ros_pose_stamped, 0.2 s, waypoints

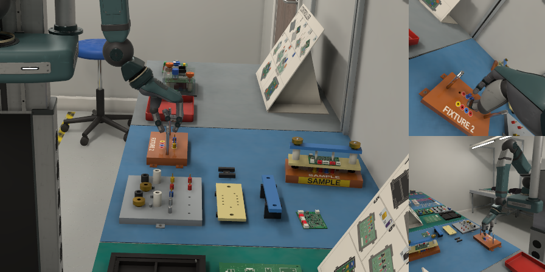R 98 438 64, 1 6 -100, 12 99 6, 8, tips 15 30 124, 16 64 125, 7 42 72. Base. Camera 1737 320 679, -93 12 -36, 11 99 4
pose: {position: {x: 0.0979, y: 0.4376, z: 0.0643}, orientation: {x: 0.059, y: 0.998, z: 0.031, w: 0.003}}
gripper: {position: 0.0078}
thumb: {thumb_x: 0.0149, thumb_y: 0.0301, thumb_z: 0.1244}
index: {index_x: 0.0156, index_y: 0.0636, index_z: 0.1254}
middle: {middle_x: 0.0065, middle_y: 0.0423, middle_z: 0.0724}
base: {forward: 0.0000, left: 0.0000, turn_left: 0.000}

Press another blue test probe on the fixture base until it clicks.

pose: {position: {x: 0.0979, y: 0.4372, z: 0.0589}, orientation: {x: 0.062, y: 0.998, z: 0.032, w: 0.005}}
gripper: {position: 0.0089}
thumb: {thumb_x: 0.0150, thumb_y: 0.0296, thumb_z: 0.1244}
index: {index_x: 0.0159, index_y: 0.0642, index_z: 0.1252}
middle: {middle_x: 0.0062, middle_y: 0.0433, middle_z: 0.0739}
base: {forward: -0.0001, left: 0.0000, turn_left: 0.000}
